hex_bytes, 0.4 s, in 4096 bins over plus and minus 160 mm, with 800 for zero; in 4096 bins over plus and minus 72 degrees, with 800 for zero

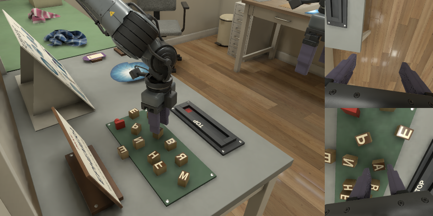R -11 452 550, 0 100 0, 52 0 85, 36. L 380 279 577, 0 100 0, 84 0 55, 94. Camera 1305, 0 58 81, 100 0 0

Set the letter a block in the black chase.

7FC8028ED7F5801809FF9800800800800800800000
